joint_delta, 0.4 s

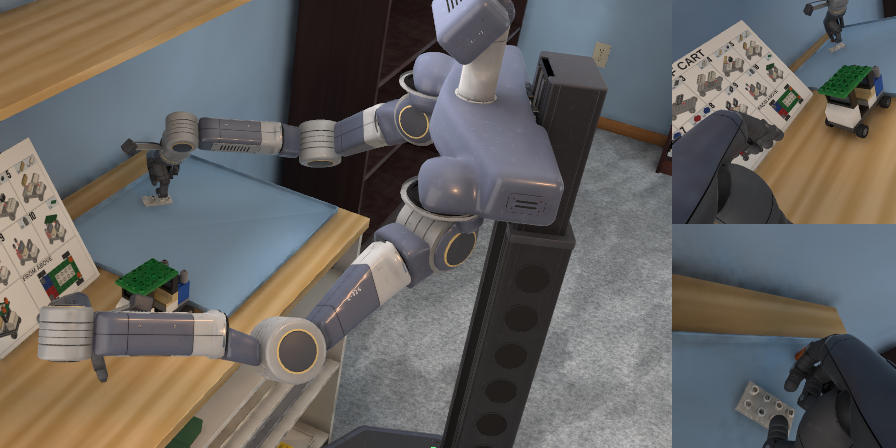R joints 32 58 -61 61 10 -88 79, 632 -348 35, 1 -2 -100, 47 -88 2, 13, tips 18 27 107, 18 67 108, 7 43 74, -10 40 66, -22 39 60. L joints 42 73 -38 33 90 -101 -67, 583 336 170, -11 -33 -94, -50 83 -24, 96, tips 15 12 123, 21 -106 124, 4 -106 125, -13 -107 122, -28 -104 102. Torso joints 488. Base. Camera 258 1388 1098, -1 -85 -53, -99 -5 11

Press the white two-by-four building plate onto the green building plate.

R501501502494499504499501i500500500m499500500r500500500l500500500 B500500500
